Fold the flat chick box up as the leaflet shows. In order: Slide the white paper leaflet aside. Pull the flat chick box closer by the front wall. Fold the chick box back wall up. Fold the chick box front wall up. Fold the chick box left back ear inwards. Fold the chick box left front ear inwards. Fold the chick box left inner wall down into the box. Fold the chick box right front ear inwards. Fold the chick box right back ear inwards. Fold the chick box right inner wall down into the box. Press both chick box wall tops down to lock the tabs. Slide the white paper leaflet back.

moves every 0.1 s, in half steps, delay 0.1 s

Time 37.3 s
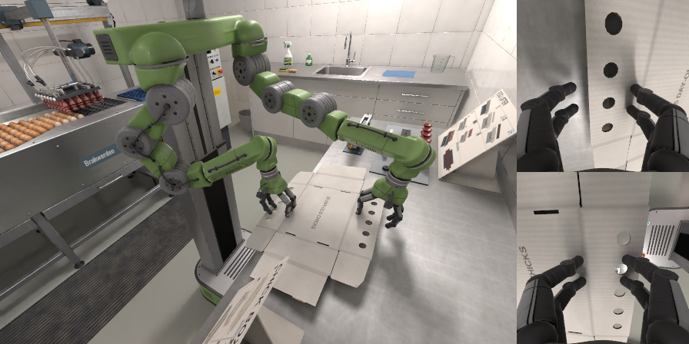C535 R507655404520597487417524551054t519465646i518535646m482534647r482465647e419613411 L583651387483598511417480552078t518547647i518453647m482453647r482547646e542575436

L473500518502500504500
R500500500m500502500 L473498518
R505482496505502507500 L486498513
R512464486508502514500m500502500
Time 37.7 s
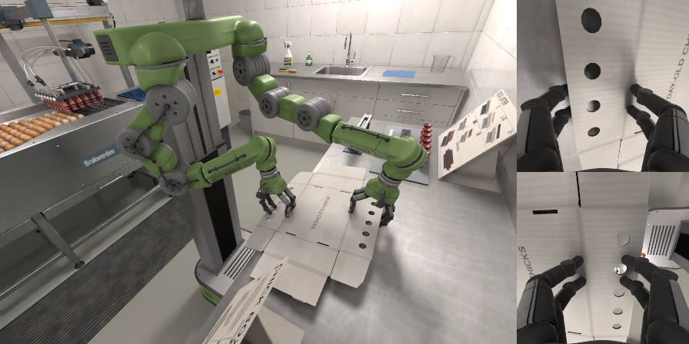C535 R507653404519598489417522551055t519465646i518535647m482535647r482465647e422614411 L578651390481598512417478551078t518547647i518453647m482453647r482547646e538579439

R533470460511500519500 L501498502
R554488433513500520500
R568504421512500519500 L498498501
R567518423509500516500m500499500
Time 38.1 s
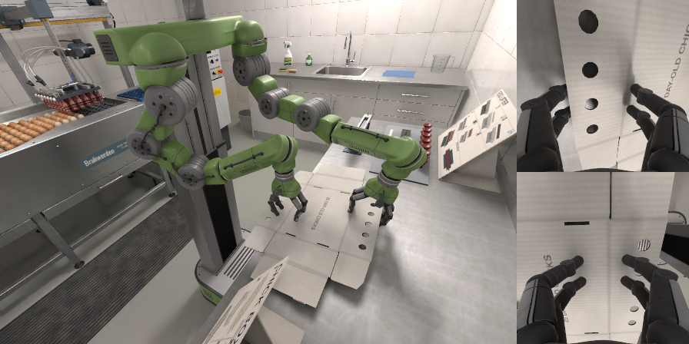C535 R517651391504600498415504552055t519465646i518536647m482536647r482465647e443609409 L578651390481598512417478551078t518547647i518453647m482453647r482547646e538579439

R544530451 L493498505
R516536482500500500500r500499500 L488496507498500496500
R500528500 L480478513494500492500
Rt500497501r500494501 L470458517490500487500
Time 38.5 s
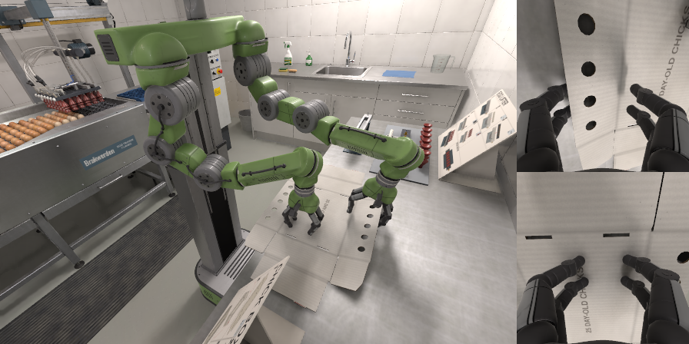C535 R524654385500600501415500552054t519467646i518537646m482536646r482469646e451609406 L577649391484598510416481552082t518547647i518450647m482450647r482547646e535581442

R494520502r500493501 L458454524491500484500i500504500m500504500
Rt500497501i500499501m500500501 L447458529491502484500i500506500m500505500
Rr500494501 L441470534491502484500m500506500
Rm500500501r500494501 L436484538492500486500i500507500m500506500
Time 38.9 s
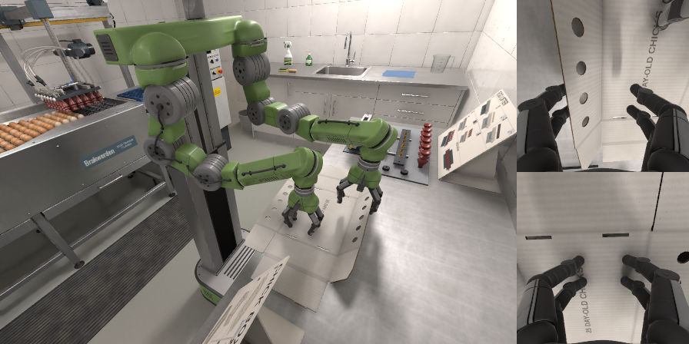C535 R524655385500600501415500552054t519466646i518536646m482535646r482466646e452609406 L567641397497600502415496553082t518547647i518449646m482450646r482547646e521588455

Rt500496501 L434496539497500493500i500507500m500507500
Rr500494502e493508503 L436508538i500508500e452524547
Ri500499502 L445522534i500508500m500507500
L455528528
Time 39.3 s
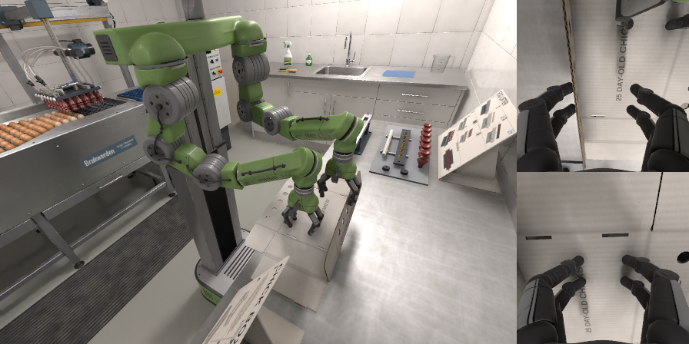C535 R524654385501600500415500552055t519464647i518536646m482535646r482465647e452608406 L554641405501600499415501553079t518547647i518452646m482452646r482547646e509594466

Rm500501501 L469528520i500507500m500506500
L480524513t500502500i500504500m500503501r500502500
Rr500494501 L488514507
L495506504t500502500i500503501m500502501r500503500
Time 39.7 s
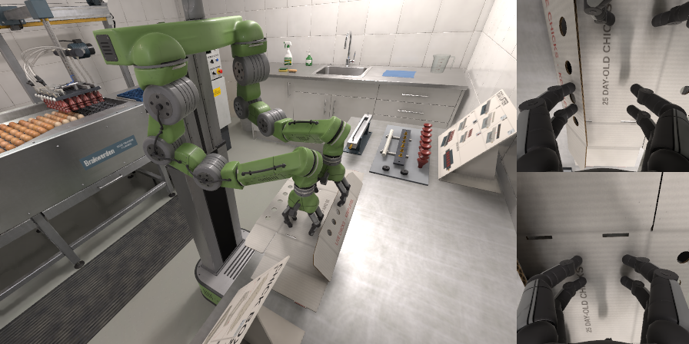C535 R524654385500600500415500552057t519463647i518536647m482535647r482465647e452608406 L550645408501600499415501553082t518549647i518451646m482451647r482548647e506596470

Rt499500499 L514492492t500503500i500502501m500501501r500504500
R496518502 L536480478501500502500t500502500r500503500
R496510502t500501499 L566486456498500496500t500504500i500498501m500497500r500504500
R494498502t501502500i500499501r500494501 L583504440495500493500t500501500i500499500m500498500r500501500
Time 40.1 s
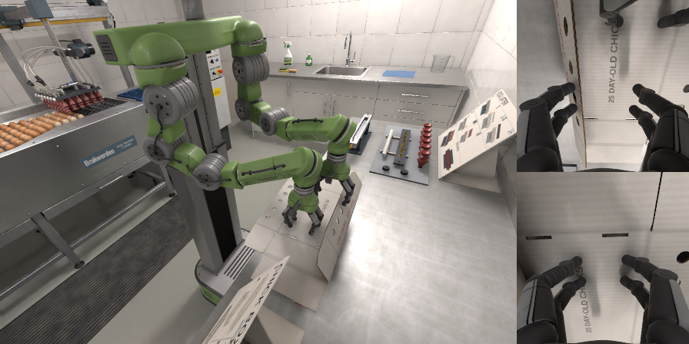C535 R524654385500600500415500552056t518463646i518535647m482535647r482464647e452608406 L557642403502600499415502553085t518552647i518451647m482451647r482551647e511594464

R489484509497500497500 L573520436495500493500t500505500i500494500m500493500r500505500
R476470521494500492500 L548532440t500501500i500497500m500497500r500501500
R450472545490500482500i500501499m500500499r500503499 L518540451t500505500i500493500m500494499r500505500
R429482568485500476500r500505499 L501544462
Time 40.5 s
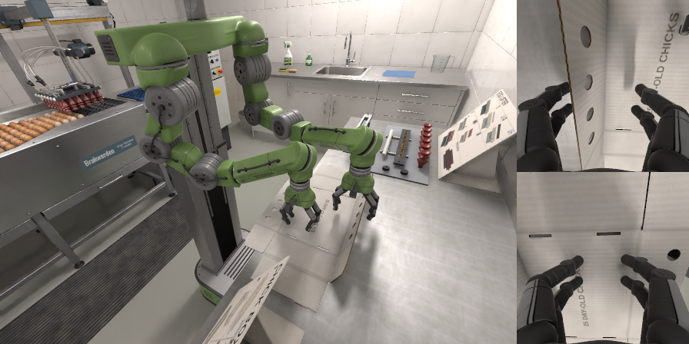C535 R519650389507600496415508552054t519465647i518535647m482536647r482460648e442609409 L569649390503600498415504553093t518555647i518446647m482446647r482555647e520593453

R418490579484500472500 L496542480
R418496579484500474500 L498534494m500498500
R428504570486500478500 L500520500
R444510557489500481500
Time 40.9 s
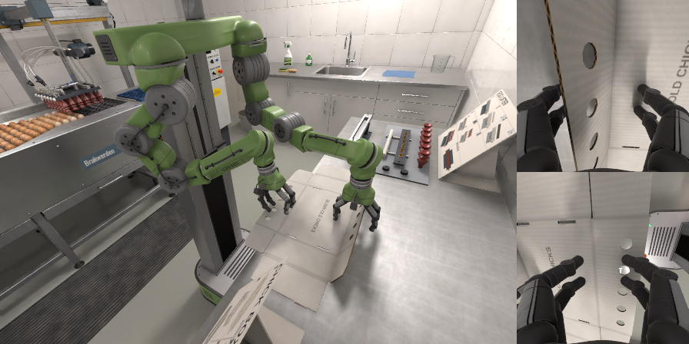C535 R502648405526595484419531550055t519465647i518535647m482536646r482464647e414613410 L568654387504600498415505553099t518558647i518443647m482442647r482558646e521594450

R470510530495500489500
R491504510 Lr500500501
Lt500499500
L497516503
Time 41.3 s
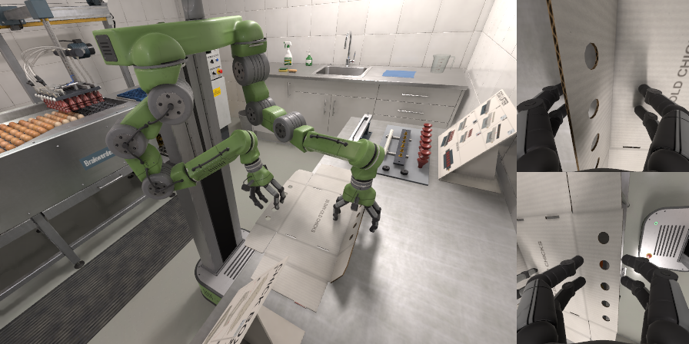C535 R499649409531593481421536549055t519465647i518536647m482536646r482464647e407613405 L569654387503600498415504553101t518560647i518443647m482442647r482559646e521594450

Lt500498500r500498502
R498500501 Lt500497500
R497510503498500496500
R494526511494498492500 Lt500499500r500498502
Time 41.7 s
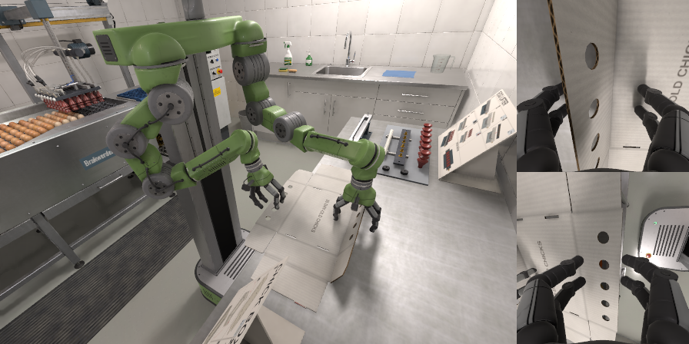C535 R498650409532593481421537549055t519465647i518536647m482536646r482464647e407613405 L569654387503600498415504553099t518557646i518443647m482442647r482559646e521593450

R495536513493498490500 Lt500501500
R501538506493500488500 Lr500497501
R513528494494500492500 Lr500497501
R526514484
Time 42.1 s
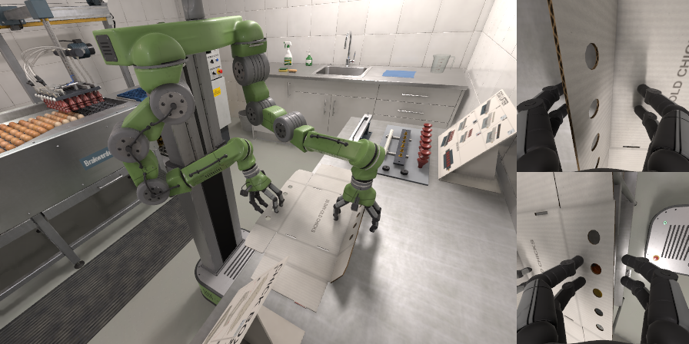C535 R499658410538589477423545546055t519465647i518536647m482536646r482464647e403615401 L569654387503600499415503553099t518558646i518443647m482442647r482559646e521593450

R528488484 Lr500497502
R521456489503500503500
R518438492507500510500t500502500i500497500m500498500r500503500
R521438489509500516500t500508499i500488498m500488499r500511498 Lr500496502
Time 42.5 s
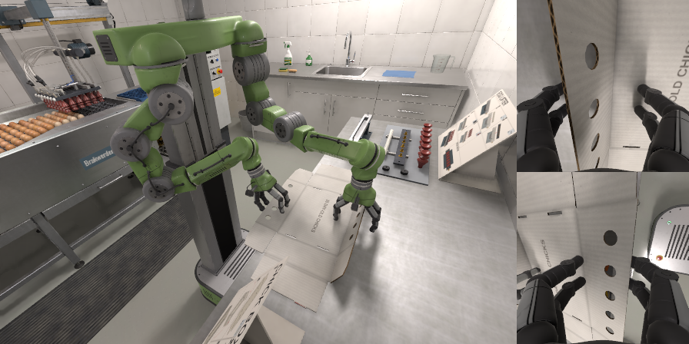C535 R504651407535591479422541547056t519465647i518538647m482538646r482465647e409615406 L569654387503600499415504553099t518558646i518443647m482442647r482559646e521593450

R532444484511500519500t500514497i500477495m500477495r500521495e590508531
R546448476512500523500t500521493i500465489m500465489r500531489
R560456468514500522500t500513496i500476493m500476493r500519494
R567468463513500520500t500492503i500507503m500506503r500487505 L499526503
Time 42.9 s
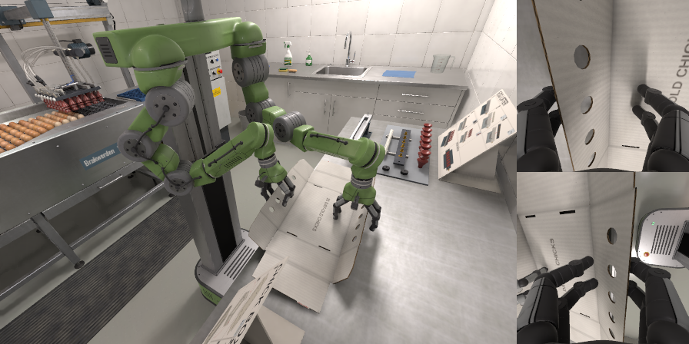C535 R511641402520597488417524550013t519485641i518514641m482515641r482492639e430613411 L569653387503600499415503553099t518558646i518443647m482442647r482556647e522593449

R569484462511500519500t500489506i500512506m500512506r500482508 Lr500500501
R569498462510500518500t500492504i500512505m500511505 Lr500501501
R559510466508500514500t500499501i500497500m500496500r500501501e580472483
R549518472507500512500t500508498i500481495m500481495r500514497e565482483 Lr500501501
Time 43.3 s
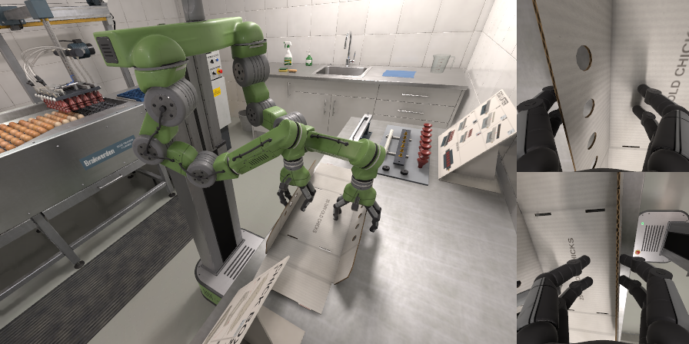C535 R524641395507600496414508551041t519474647i518532648m482533649r482476647e449606409 L569654387503600499415503553099t518558646i518443647m482442647r482555647e521593449

R537524480506500508500t500515495i500471490m500470490r500523492e550492485 Lr500503501
R525522487505500507500t500518493i500468487m500467487r500525489e535500489
R512516493504502505500t500507498i500485495m500484494r500510496e521500493 Lr500504501
Rt500490505i500508505m500506504r500486505e509502496
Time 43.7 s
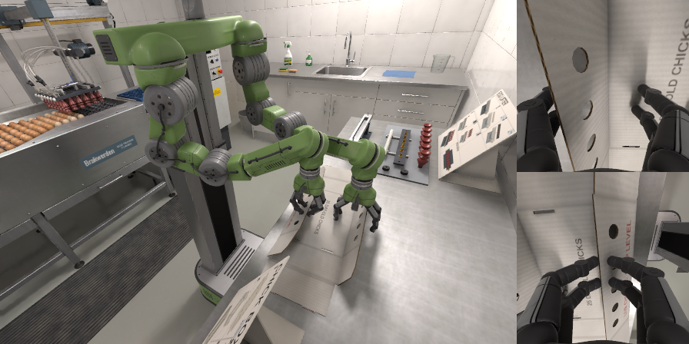C535 R529644392500600501414499552009t519488642i518514643m482516643r482491642e458604406 L569654387504600498415504553099t518558646i518443647m482442647r482554647e521593450

R492500506497500499500r500485505 Lr500507500
R467484520i500509505m500506504r500486505 Lr500508500
R445488534501500502500t500500501i500505502m500503502r500498501 Lr500508500
R434506539502500506500t500502500i500499500m500506503
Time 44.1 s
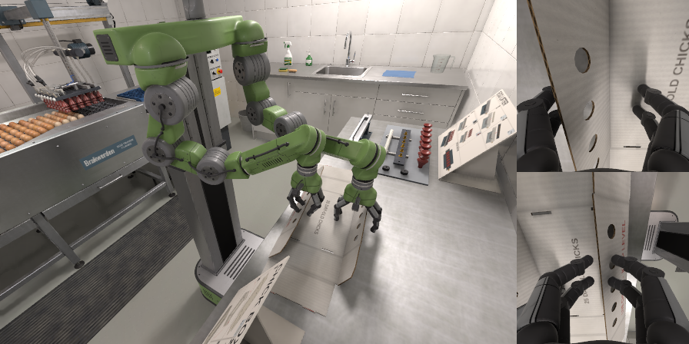C535 R524642395500600501414499552026t519479647i518522648m482520647r482477648e452603408 L569654386503600498415504553099t518558646i518443647m482442647r482557647e521593450

R445522534504500509500t500503499i500494498m500497499r500506498 Lr500506500
R465534524507500510500i500497499m500497499r500503499
R483538512507500512500t500503499i500496499m500495498r500504499
R493534505508500514500t500506498i500493497m500491497r500508497 Lr500508499
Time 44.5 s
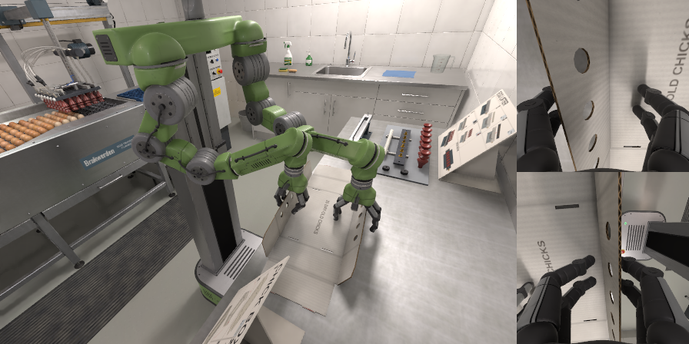C535 R515648400493600505415491551019t519482646i518517646m482519646r482482646e446605409 L569654387504600498415504553099t518558646i518443647m482442647r482557647e521593450

R499522503507500510500t500510497i500487495m500486495r500514495
Rt500509496i500486494m500485494r500514494 Lr500506500
R498500501t500495502i500505503m500503502r500494503
Ri500510505m500508504
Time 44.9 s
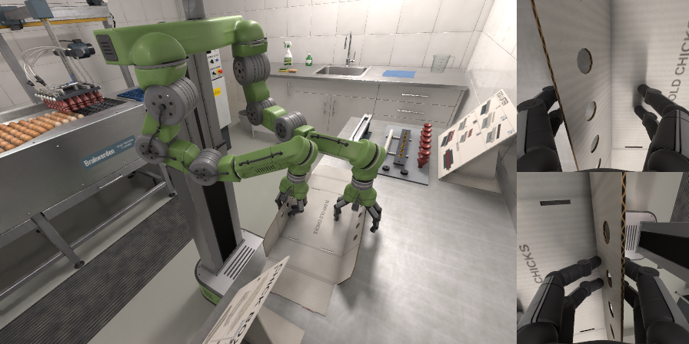C535 R515651400488599508415486551003t519490644i518509643m482510644r482492643e448605409 L569654387503600498415504553099t518558646i518443647m482442647r482559646e521593450

R500500500i500511504m500509504r500489504
Ri500504501m500504501r500496501 Lr500505500
Ri500500499m500501500
Ri500498499m500498499
R497504493501494502500t500504499i500493498m500492498r500506498 Lr500503500
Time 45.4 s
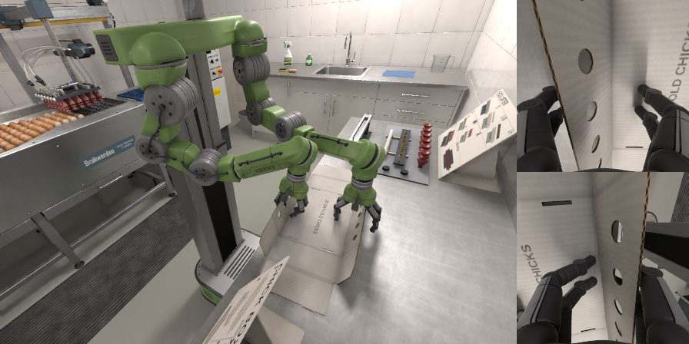C535 R515651400488599508415486551019t519483647i518517647m482519647r482483647e448605409 L569654387503600498415504553099t518558646i518443647m482442647r482560646e521593450

R496506485502490504500t500507497i500489496m500487495r500511496
R497504488501492502500t500508497i500488496m500486495r500512496 Lr500502501
Rt500498501i500503501m500503501r500496502
R499500498i500507502 Lr500501501
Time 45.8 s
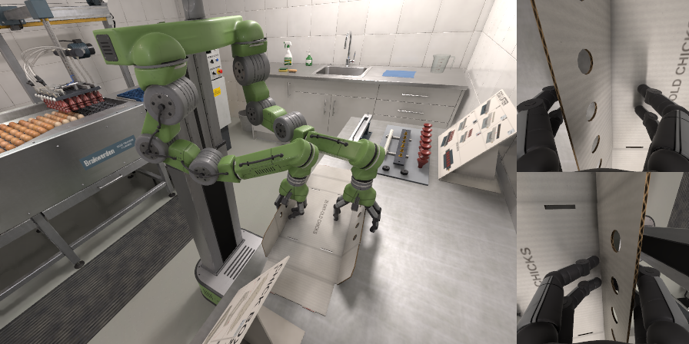C535 R514652398487599508413484546004t519490644i518510644m482510644r482493643e448604408 L569654387503600498415504553099t518558646i518443647m482442647r482560646e521593450

Rt500497502i500505502m500505502r500496502
R500500500t500503501i500502501r500503501
Lr500500501
Rt500505500r500504500
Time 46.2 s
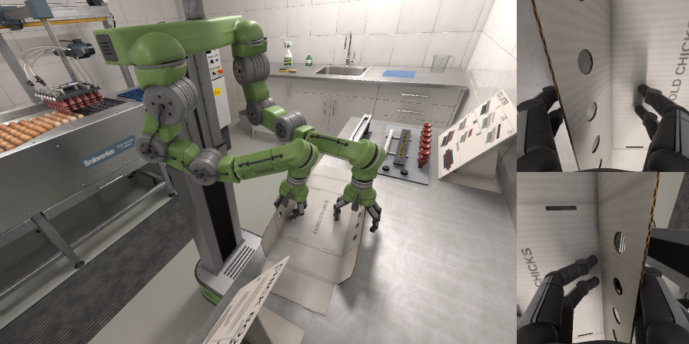C535 R514652398487599508413485546013t519487647i518516647m482516647r482488647e448604408 L569654387503600498415504553099t518558646i518443647m482442647r482560646e521593450

Rt500505500r500505500
Rt500505500r500505500 Lr500499501
Rt500505500r500505500
Rt500504498i500490497m500491497r500507496
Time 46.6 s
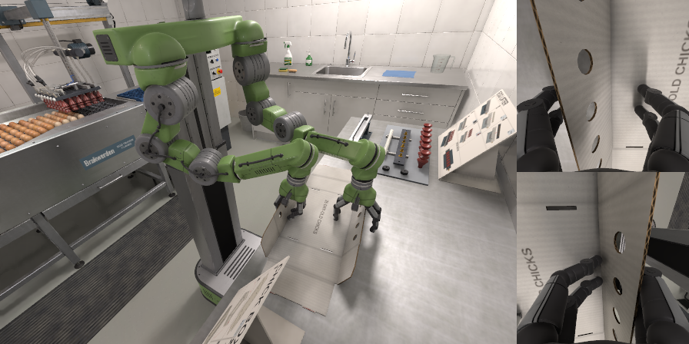C535 R514652398487599507413485546007t519494647i518516647m482516647r482493647e448604408 L569654387503600498415504553099t518558646i518443647m482442647r482560646e521593450

Rt500512493i500478490m500478490r500518489 L495514504t500498500i500501500m500502500r500498501
Rt500519487i500468482m500468482r500528480 L495498504t500492500i500507499m500508500r500492500
R502496499t500521486i500468480m500467480r500530479 L499478507t500491500i500505500m500506500
R503494497r500529480 L511472521496494495500t500494501i500509501m500510501r500490501
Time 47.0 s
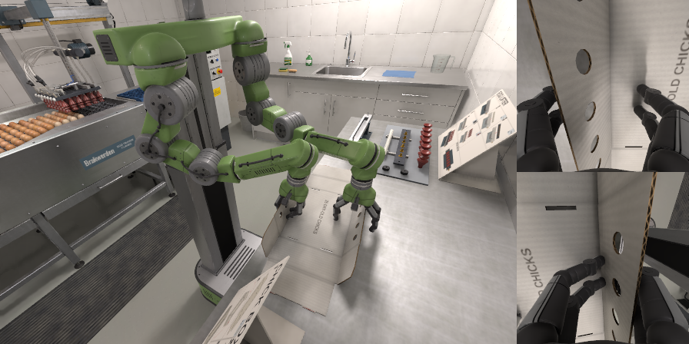C535 R514652398487599507413485546000t519498644i518511645m482511645r482498644e448604408 L568654387503600498415504553091t518553647i518447647m482446647r482555647e520593451

R504494494500502500500i500469481 L523480544495488493500t500485500i500524499m500524499r500476499
R507496491500504500500r500528480 L541492565495492493500t500505500i500501500m500501500r500499500
R510498487 L556496576498500494500t500503499i500497499m500497499r500502499
R513500484499504503500 L567498580498504496500t500506500i500495500m500495500r500504500
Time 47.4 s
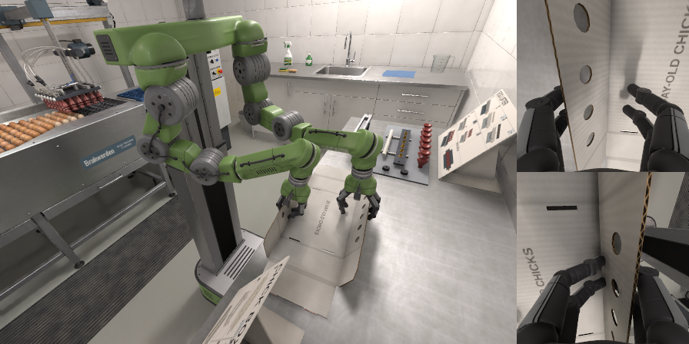C535 R516651396487599508413485547000t519498644i518511645m482511645r482498644e451603408 L576650397508600495413509548074t518548647i518458647m482458647r482543647e521596459

R513500484499506503500 L567500580498506496500t500497500i500498500m500497500r500502500
R513500484500506500500 L567500580498504496500i500499500
R511500485 L564500579498504494500t500498500
R509504485500504500500 L553500569
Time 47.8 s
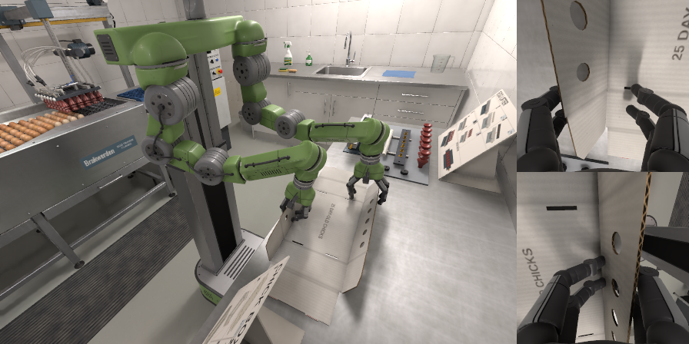C535 R519651392487599508415484550000t519498644i518511645m482511645r482498644e454603406 L591650415510599493415512551077t518547647i518454647m482453647r482546647e525598467

R506508489e511498495 L541500554500502496500e516510517
R502508495 L524498531e512506508
Rt500519488m500468480r500528481 Le505502502
hold
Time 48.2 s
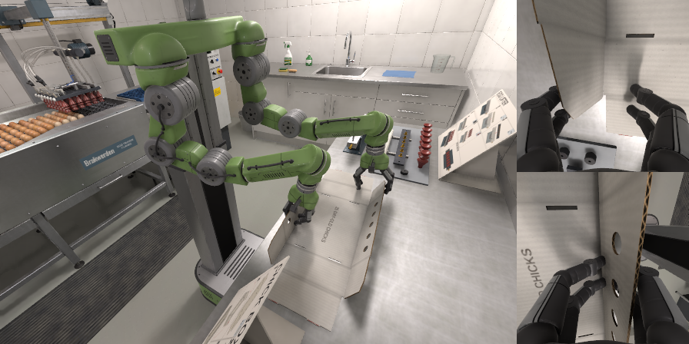C535 R521653390487599509416484551000t519498644i518511645m482511645r482498644e455603405 L599650424512599492416514552078t518547647i518453647m482453647r482547647e527599470

hold
hold
hold
R498510501 L455498526502498506500
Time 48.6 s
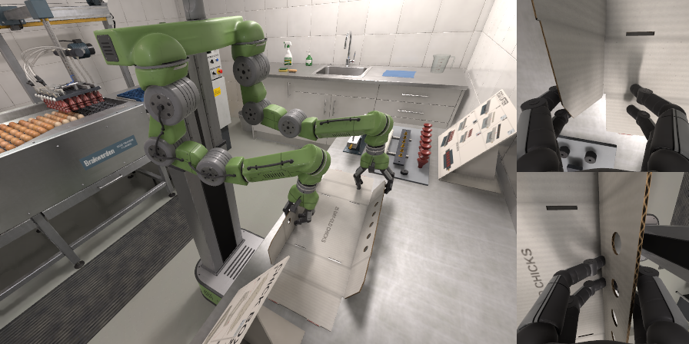C535 R521653390487599509416484551000t519498644i518511645m482511645r482498644e455603405 L599650424512599493416514552078t518547647i518453647m482453647r482547647e527599470

R498518501 L414498548506498508500
R496518502t499518488r500526482 L404500539507498510500
Ri500468481r500528480 L414502517507498512500
L422502496507500512500
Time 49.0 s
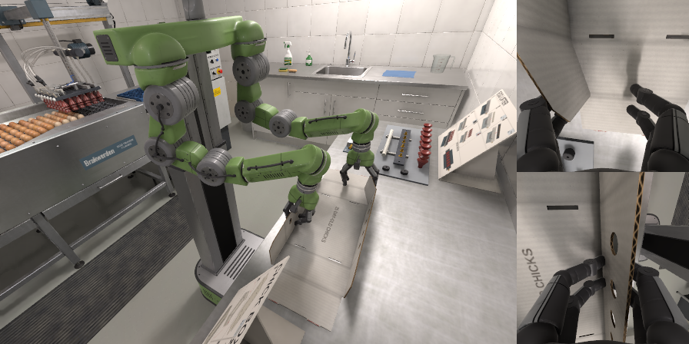C535 R521653390487599508416485552000t519498644i518511644m482511644r482498643e456603405 L582650431507600496414508551079t518547647i518452647m482453647r482547647e514600476

L427502481507502510500
L437502466503500507500i500502500
L449502452502500506500e490498487
Re494504502 L461500440501500502500i500502500e499500477
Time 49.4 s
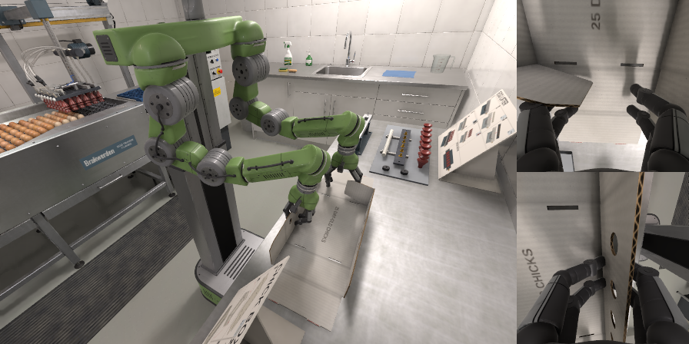C535 R521653390487599508416485552000t518498643i518511644m482511644r482499643e456603405 L567650427501600499414502551079t518547647i518452647m482453647r482547647e509599476

L476500443i500502500
L503500492
L529500553
L542500587
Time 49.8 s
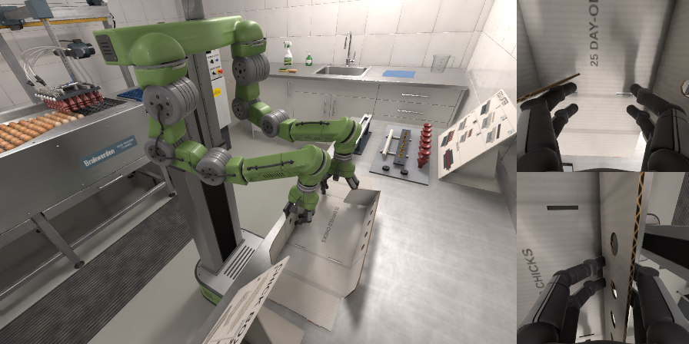C535 R521653390487599509416485552000t518498643i518511644m482511644r482499643e456602405 L565650421501600500414501551077t518547647i518454647m482453647r482547647e509599475

L545500596501500502500
L545500596i500499500
L537500591503500503500
L509502581505502507500
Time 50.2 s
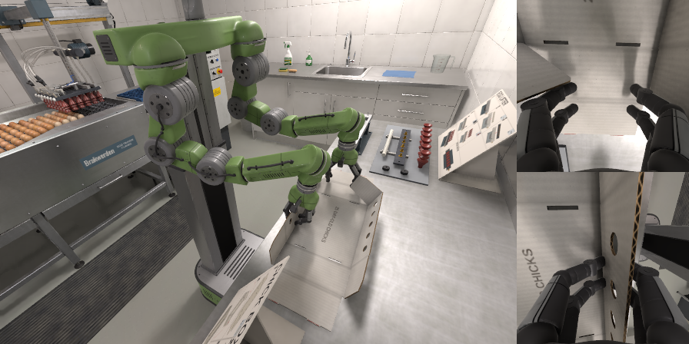C535 R521653390487599508416485552000t518498643i518511644m482511644r482499643e456602405 L574650442500600499414500551077t518547647i518454647m482453647r482547647e510600482

L482500569506500508500e480502524
L456500545508500508500e469508520
L445500515508500508500e468506512
L455500482e481504502
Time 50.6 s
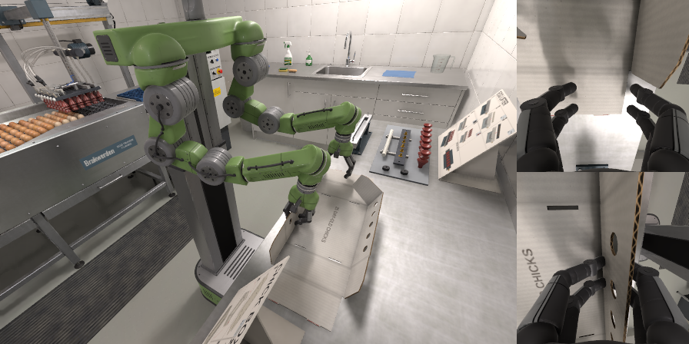C535 R521653390487599508416485552000t518498643i518511644m482511644r482499643e456603405 L568650455494600503415494552078t518547647i518454647m482453647r482547647e504601486

L475500456501500502500e497502493
Re496508502 L502502445497500497500e514504483
L529500440495500493500
L541500439494500492500
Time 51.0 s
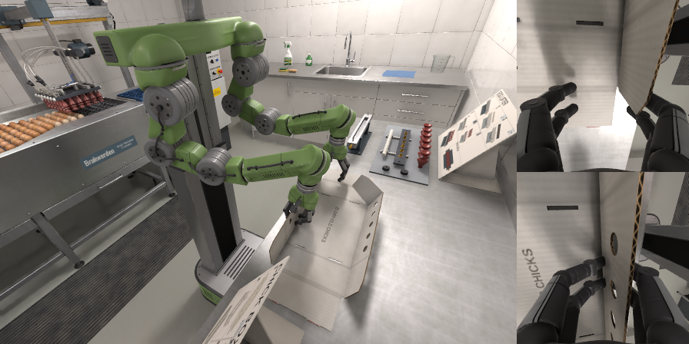C535 R521653390487599508416485552000t518498643i518511644m482511644r482499643e456603405 L565650446495600503414494552078t518547647i518453647m482453647r482547647e506602483

L540500437493500490500
L530500433493500490500
L515500428494500492500
R491518504501500502500 L493500429i500497500
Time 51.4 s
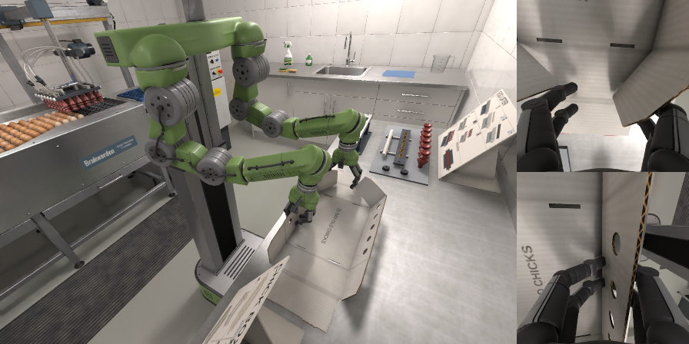C535 R522653390488599508416485552000t518498643i518511644m482509644r482496644e456603405 L573650432502600499414502552076t518548647i518456647m482453647r482547647e512602476

L473500431t500498500
L459502430499500498500i500494500
L456502428
L458500427i500497500
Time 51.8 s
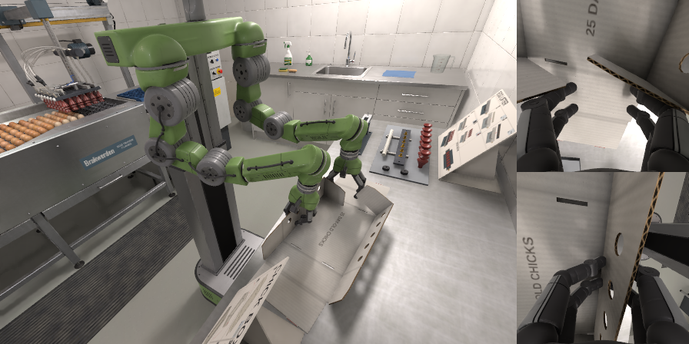C535 R521653390488599508417486554000t518499643i518512645m482507643r482494644e456603405 L568650417503600498415504552077t518546647i518452647m482453647r482547647e512601470

L462500438499498503500t500501499
L450500480497500519500i500499500e498494494
L437500521497502534500i500500499e494494518
L452500531496502530500t501501500i500501500e496492521
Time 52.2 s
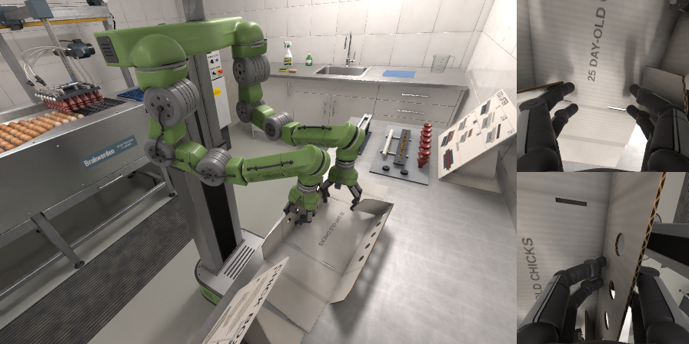C535 R521653390488599509417485553000t518499643i518512645m482508643r482495643e455603405 L557650408494600497415497552080t518546646i518451647m482453647r482546647e511599468

L481492521494500518500i500501500
L518460512496500500500t500501500i500502500r500506499
L546426511494498487500r500508499
L553414523494498481500r500505499e510480509
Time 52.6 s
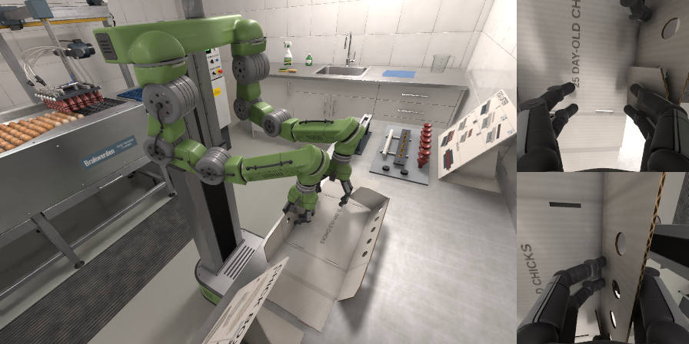C535 R521653390488599508416485553000t518499643i518512645m482510644r482497643e455602405 L556644412487599493415492553079t519547646i518452646m482453647r482546647e512595471

L553424543495498483500r500501500
L558450569491498493500r500499500e510496528
L564478588486500504500t500503500i500497500m500497499r500501500e518500536
R498510501 L559498588484500509500t500508500i500492500m500492499r500507500e520504537
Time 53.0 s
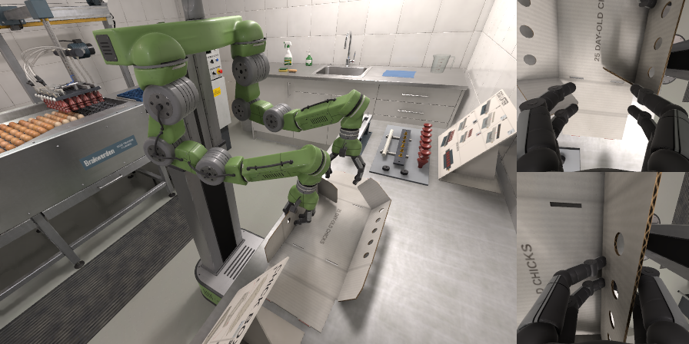C535 R521653390488599508416485553000t518499643i518512645m482510644r482497643e456603405 L569630424495599486414503551079t518547646i518453646m482453647r482548646e514594477

R498504501 L555508577481498511500t500513500i500487500m500487500r500513500e525506533
R496490500504498498500 L557514582477500512500t500516500i500484500m500483500r500517500e535508535
R494472496508498494500 L562516593474500516500t500517500i500482500m500482500r500518500
R493454494516500491500 L566516598471498514500t500510501i500486500m500486500r500514500
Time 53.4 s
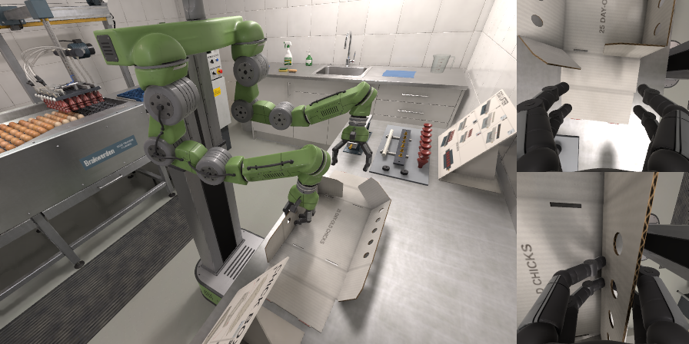C535 R521651390488599510416484552000t518498643i518511645m482510644r482497643e455601405 L582632442486594470414503551111t518564646i518437647m482437647r482564647e522594485

R491446493519500489500 L562516600473498514500t500505501r500507500
R490446491519500488500e497486493 L556512589476500510500t500505500e559474542
R491452489517498488500e499500494 L545512570480500509500t500502499e553472536
R493470490512498493500e501500493 L525526537485498506500e534492523
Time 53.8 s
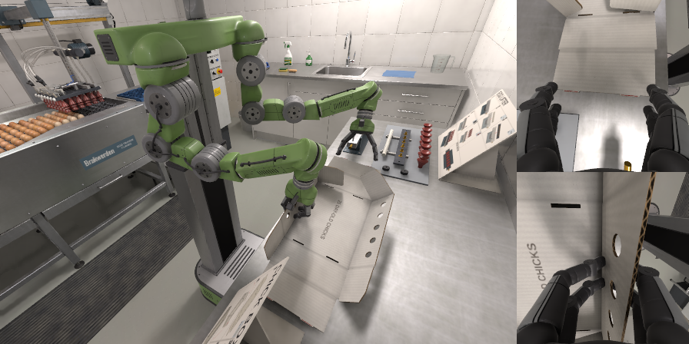C535 R519640388496597522415485550000t518498643i518511644m482510644r482497644e453598403 L595635461476584451413504550126t519574647i518426647m482426647r482574647e534589494

R495488493507500497500 L502538504493498503500e511516506
R495496498 L474538459498500501500e481536486
R496502500 L454530428498500501500
R500522504493500505500 L463514444493500503500
